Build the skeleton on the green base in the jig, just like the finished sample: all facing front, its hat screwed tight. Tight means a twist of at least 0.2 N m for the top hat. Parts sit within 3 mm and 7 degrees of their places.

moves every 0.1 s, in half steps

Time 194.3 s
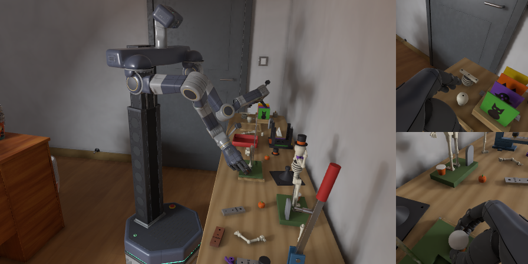C521 R556653534561579508508504400025t515526624i524565625m507565625r490543556l478542551e493553521 L607623716549572549571500429096t515512623i521394624m504394625r487393622l472396602e538613634

Le488518541
Le488516541
Le489514543
Le491512542
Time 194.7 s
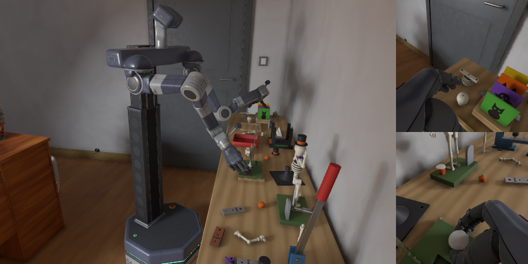C521 R556653534561579508508504400025t515526624i524565625m507565625r490543556l478542551e493553521 L607623716549572549571500429096t515512623i521394624m504394625r487393622l472396602e535617643

Le492508539
hold
hold
hold
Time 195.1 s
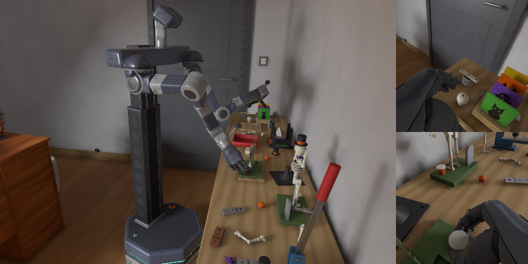C521 R556653534561579508508504400025t515526624i524565625m507565625r490543556l478542551e493553521 L607623716549572549571500429096t515512623i521394624m504394625r487393622l472396602e534618648

Lm500501500
Li498500500m500515500r500508501l500501501
Li496500500m500547485r500538496l502520507
Li495500500m501554465r502562471l505552498
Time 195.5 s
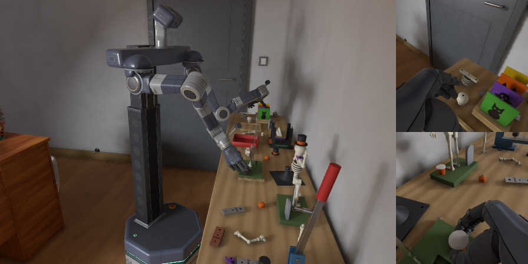C521 R556653534561579508508504400025t515526624i524565625m507565625r490543556l478542551e493553521 L607623716549572549571500429084t515512623i518395624m504430617r487422620l473410608e534618648

Lm502539454r503551451l507561471
Li498500500m502516466r503523453l505538452
Ll502511465
Ll500499484
